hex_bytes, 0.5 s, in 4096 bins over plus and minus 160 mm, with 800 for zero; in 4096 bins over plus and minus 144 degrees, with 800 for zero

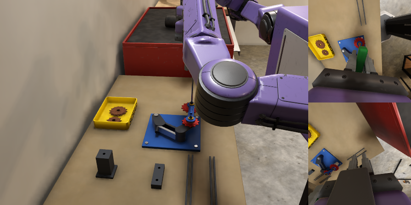R 111 321 947, 0 100 0, 58 0 81, 17. L 100 317 722, 0 100 0, 85 0 -52, 21. Base. Camera 506, -2 51 86, 100 3 0

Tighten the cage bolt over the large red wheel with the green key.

800800800800800800D287FD7F87F38008014C6FFF800800800
